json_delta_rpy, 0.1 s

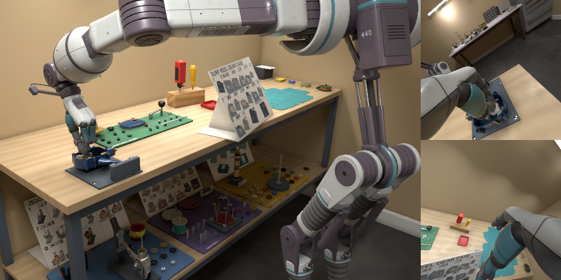R 596 67 567, 0 0 -100, 100 0 0, 119, tips 21 -14 152, 30 130 154, 6 130 155. L 296 832 80, 1 0 -100, 90 44 1, 0, tips 22 -51 151, 24 -71 154, 9 -56 79. Base. Camera -923 989 584, 83 -42 -37, -44 -90 3

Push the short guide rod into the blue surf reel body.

{"left": {"position": {"x": -0.1, "y": 0.2, "z": 1.8}, "grip": 0.06, "thumb": {"thumb_x": -0.1, "thumb_y": 2.7, "thumb_z": 0.4}, "index": {"index_x": 0.0, "index_y": -1.7, "index_z": 0.0}, "middle": {"middle_x": -0.5, "middle_y": -0.2, "middle_z": 2.7}}}
